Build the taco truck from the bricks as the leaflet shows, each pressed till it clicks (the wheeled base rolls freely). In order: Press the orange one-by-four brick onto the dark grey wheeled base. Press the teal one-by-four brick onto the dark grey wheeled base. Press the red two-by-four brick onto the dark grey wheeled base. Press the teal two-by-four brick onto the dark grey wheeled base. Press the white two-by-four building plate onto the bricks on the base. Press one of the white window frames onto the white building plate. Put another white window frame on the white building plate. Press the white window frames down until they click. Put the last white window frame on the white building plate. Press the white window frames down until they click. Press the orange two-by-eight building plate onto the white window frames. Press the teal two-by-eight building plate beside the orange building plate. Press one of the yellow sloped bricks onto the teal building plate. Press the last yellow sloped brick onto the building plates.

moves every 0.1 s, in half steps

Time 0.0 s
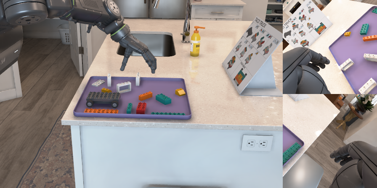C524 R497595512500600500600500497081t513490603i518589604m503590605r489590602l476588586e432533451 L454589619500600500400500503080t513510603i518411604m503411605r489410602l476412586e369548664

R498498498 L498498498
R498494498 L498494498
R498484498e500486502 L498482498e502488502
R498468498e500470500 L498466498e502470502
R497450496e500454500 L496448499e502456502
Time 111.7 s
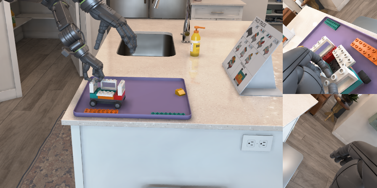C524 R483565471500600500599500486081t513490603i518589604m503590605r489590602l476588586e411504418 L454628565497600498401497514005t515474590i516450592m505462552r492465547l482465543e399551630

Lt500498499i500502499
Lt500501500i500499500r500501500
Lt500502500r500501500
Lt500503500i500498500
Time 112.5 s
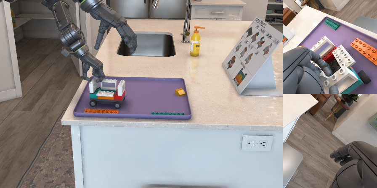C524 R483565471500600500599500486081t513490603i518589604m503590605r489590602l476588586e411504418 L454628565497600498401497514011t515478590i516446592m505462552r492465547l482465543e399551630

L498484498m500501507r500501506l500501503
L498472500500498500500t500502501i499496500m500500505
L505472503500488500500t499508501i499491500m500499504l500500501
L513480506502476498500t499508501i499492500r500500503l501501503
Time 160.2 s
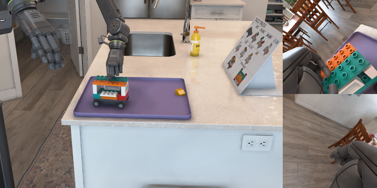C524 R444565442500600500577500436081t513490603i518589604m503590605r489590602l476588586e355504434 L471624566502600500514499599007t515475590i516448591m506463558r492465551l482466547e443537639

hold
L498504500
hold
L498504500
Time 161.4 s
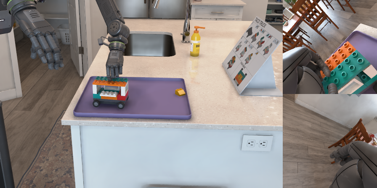C524 R444565442500600500577500436081t513490603i518589604m503590605r489590602l476588586e355504434 L471625566502600500514499599007t515475589i516447590m506463558r492465551l482466547e444538638

hold
hold
hold
hold
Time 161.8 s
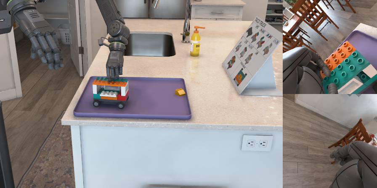C524 R444565442500600500577500436081t513490603i518589604m503590605r489590602l476588586e355504434 L471626566502600500514499599007t515475589i516447590m506463558r492465551l482466547e444538638

hold
L498510500i499502501
L496504501t500500501i499500501m500500502r500500501l500500501
Lt500502501i499498501m500501504l501501502
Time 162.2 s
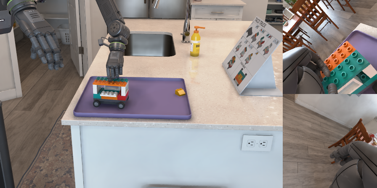C524 R444565442500600500577500436081t513490603i518589604m503590605r489590602l476588586e356504434 L471626566502600500514499599007t514475589i515447590m506463558r492465551l482466547e444538638

Lt500503501i499496501r499500502l501501503
Lm500500502
L496500501i499495502m500500501r500500502
L496490501t501503502i499495503
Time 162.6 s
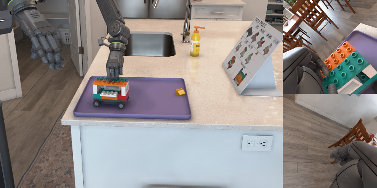C524 R444565442500600500577500436081t513490603i518589604m503590605r489590602l476588586e355504434 L471626566502600500514499599008t514476589i515446590m506464562r491465554l482467550e444538638

L498478500500498500500t501500502i500497502r500501502
L498476498500486500500t501496501i500499501
L498480500500470500500t500495500r500501501
L496488501500460500500t500500499i500501499
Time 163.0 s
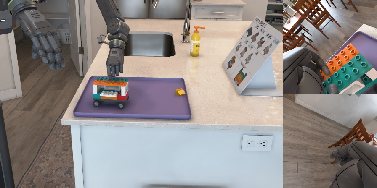C524 R445565442500600500577500436081t513490603i518589604m503590605r489590602l476588586e355504434 L472623566502600501508499600008t515474591i515443592m506464562r492466555l482467550e442537639

L496494501500454500500t500500499i500503499m500500499r500500499l500500499
L496496501500454500500t500501500i500502500m500499500r499500500l499500500
L498498498498454500500t500497500i501504500r500500501l500500501e489496510
L498498498498454500500t500501500i500501500r500500501l500500501
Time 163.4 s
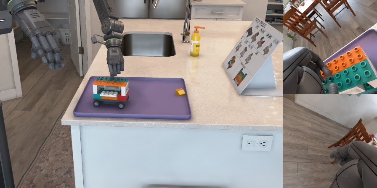C524 R444565442500600500577500436081t513490603i518589604m503590605r489590602l476588586e355504434 L471623566501600501484499599007t515474590i515446591m506463562r491466555l482467550e440535641

L498498498498452500500t500499499i500502499m500500499r500500499l501500499
L496498499498452500500t500498500i500502500m500500501r500500499l500500499
L496498499498452500500t500499500i500502500m500501500
L496498501498452500500m500500498r500500498l500500499
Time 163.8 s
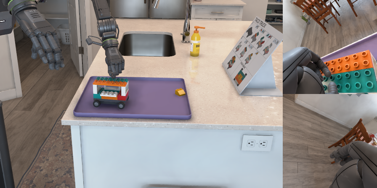C524 R445565442500600500577500436081t513490603i518589604m503590605r489590602l476588586e355504434 L471623566500600501459499591004t515473590i515448591m506463562r491466555l482467550e438535642

L498498498498454500500t500501500i500500501m499500500r500500501l500500501
L500498498498466500500t500499500i500501500m500500499r500500499l501500500
Li500501500m500500502r500500501l501500501
Li500502499m500500501
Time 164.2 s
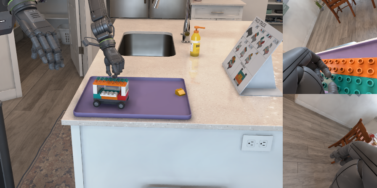C524 R445565442500600500577500436081t513490603i518589604m503590605r489590602l476588586e355504434 L471623566500600500442500581004t515473590i515449591m505464561r492466554l482467550e437536643

Lt500499499i500502499m500500499r500500499l500500499
Lt500499500i500500501m500500501r500500501l500500501
L496498501i500499501m500500501l500500501
Lt500500501r500500501l500500501
L496502501
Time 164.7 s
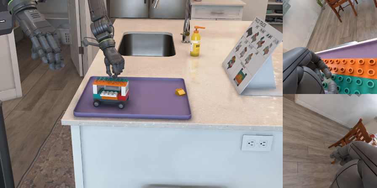C524 R445565442500600500577500436081t513490603i518589604m503590605r489590602l476588586e355504434 L471623566500600500441500581002t515471590i515449592m505464563r492466556l482467551e437536643

L496506501
L496512501
L496514501
L498514500
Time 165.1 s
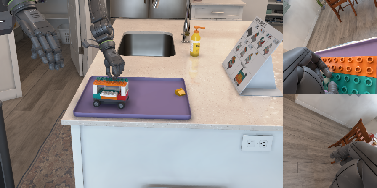C524 R445565442500600500577500436081t513490603i518589604m503590605r489590602l476588586e355504434 L471624566500600500441500581002t515472591i515449592m505464563r492466556l482467550e438537642

L498514498
L496516501
L496520501
L498522500
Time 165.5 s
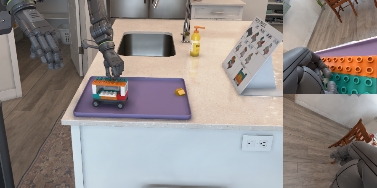C524 R444565442500600500577500436081t513490603i518589604m503590605r489590602l476588586e355504434 L471625566500600500441500581001t515471589i516450590m505464563r492466556l482467550e439537642

L500526500
hold
L500522502t499501503
L503510504t500501504i499498503
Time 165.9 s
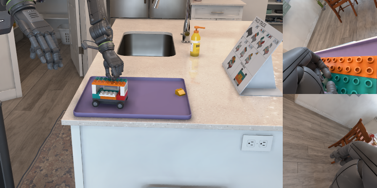C524 R444565442500600500577500436081t513490603i518589604m503590605r489590602l476588586e355505435 L471625565500600499441501581001t514471588i516451588m505464563r492466556l482467550e439537642

L503498504
L503488504t501502505i499497504
L501480504i499497504
L496480503i499496504
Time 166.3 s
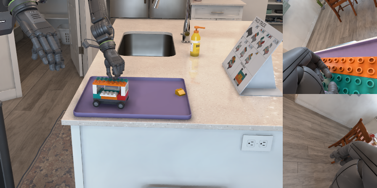C524 R445566442500600500577500436081t513490603i518589604m503590605r489590602l476588586e355505435 L472624566500600500441500581003t515472592i515449593m505464563r492466556l482467550e438537642

Li499498502
Lt500500499i500501499
Lt500499498
hold
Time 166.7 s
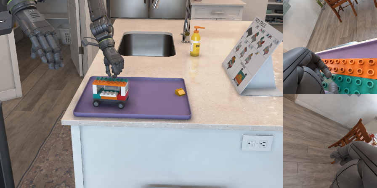C524 R444565442500600500577500436081t513490603i518589604m503590605r489590602l476588586e355504434 L471622566500600500441500581004t515472592i515448593m505464563r492466556l482467550e437536643

Li500501499
hold
hold
L496492501
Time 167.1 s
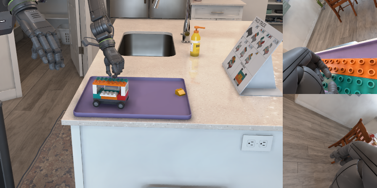C524 R445565442500600500577500436081t513490603i518589604m503590605r489590602l476588586e355504434 L471622566500600500441500581003t515472591i515449592m505464563r492466556l482467550e437536643

L498486500500498500500
L506488501500488500500
L517494505500476498500t500503500i500497500
L538502512500460498500t499509500i499492500
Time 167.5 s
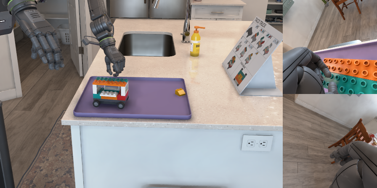C524 R444565442500600500577500436081t513490603i518589604m503590605r489590602l476588586e355504434 L472621566500600500437500577003t515472591i515449592m505464563r492466556l482467550e437536643

L562508521500448498500t498514500i498487500
L589514529500438500500t499512500i499488500
L609518536500432500500t499508500
L621522538500430500500
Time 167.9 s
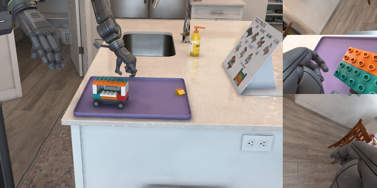C524 R445565442500600500577500436081t513490603i518589604m503590605r489590602l476588586e355504434 L487624571499600500414499551024t513486591i514435592m505464563r492466556l482467550e440538641

L628524541502428498500
L630524541502430498500
L630524541502430498500e558520443
L628526541502430498500e563518434
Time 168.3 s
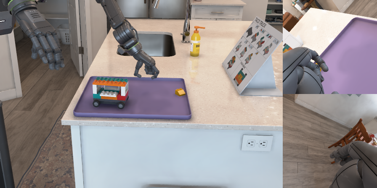C524 R445565442500600500577500436081t513490603i518589604m503590605r489590602l476588586e355504434 L505628577499600500402499520025t513487591i514434592m505464563r492466556l482467550e448541634

L628528541502430498500e563518424
L628530541501430496500e567524411
L626530541502428498500e562528404
L615532537502430498500
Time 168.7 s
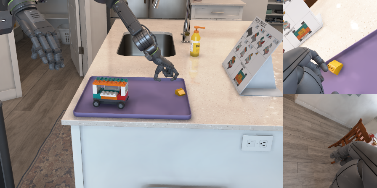C524 R445565442500600500577500436081t513490603i518589604m503590605r489590602l476588586e355504434 L528634584499600500403499477025t513487591i514434592m505464563r492466556l482467550e457544622

L600532531502434498500
L572532521502442498500
L547528513501452496500
L523520507500468498500
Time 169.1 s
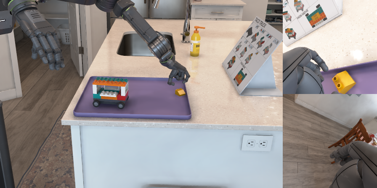C524 R445565442500600500577500436081t513490603i518589604m503590605r489590602l476588586e355504434 L540639588499600500414499449025t513487591i514434592m505464563r492466556l482467550e464551607

hold
hold
hold
hold
hold
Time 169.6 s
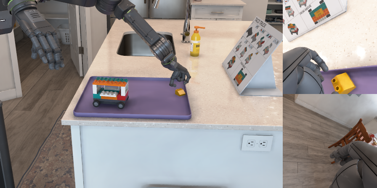C524 R445565442500600500577500436081t513490603i518589604m503590605r489590602l476588586e355504434 L541640588500600500417499444025t513487591i514434592m505464563r492466556l482467550e465553604

L494510503
L495522507502498500500
L495528507
L497526505
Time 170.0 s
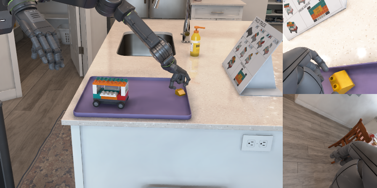C524 R445565442500600500577500436081t513490603i518589604m503590605r489590602l476588586e355504434 L541643589500600500417500444025t513487591i514434592m505464563r492466556l482467550e465554603

L496522503
L496514501
L496508499
hold
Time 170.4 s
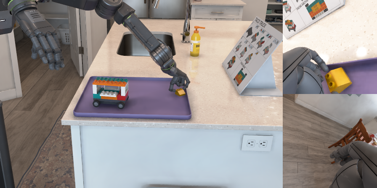C524 R445565442500600500577500436081t513490603i518589604m503590605r489590602l476588586e355504434 L540646589500600500417500444025t513487591i514434592m505464563r492466556l482467550e465557601

hold
Lt501497500i500503500
Lt501495500i500505500
Li500505500
Li500505500
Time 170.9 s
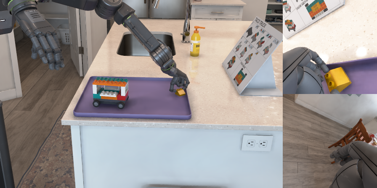C524 R445565442500600500577500436081t513490603i518589604m503590605r489590602l476588586e355504434 L540646589500600500417500444019t514483591i514438592m505464563r492466556l482467550e465557601

Li501505500
Lt500499500i501505500
Lt499501499i500502499m500500499l500500499
Lt500497499i501503498m500500498r500500498l500500498
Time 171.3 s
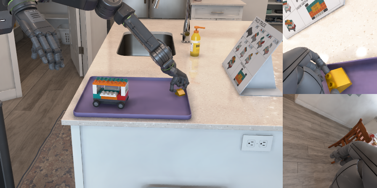C524 R445565442500600500577500436081t513490603i518589604m503590605r489590602l476588586e355504434 L540646589500600500417500444018t514483591i514442592m505464563r492466556l482467550e465557601

Lt500494498i501505497m500500497l501500498
Lm500500497r500500497l501499498
Lt501493498i501507498m500500497l501499498
Li501508498m500500497r500500498l501500498
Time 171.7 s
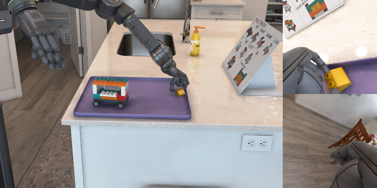C524 R445565442500600500577500436081t513490603i518589604m503590605r489590602l476588586e355504434 L540646589500600500417500444016t514482590i515442591m505463559r492466553l482467548e465557601

Lr500500498l500500498
Lm500500497r500500498l500500498
hold
Lm500500497r500500498l500500498
L496496501
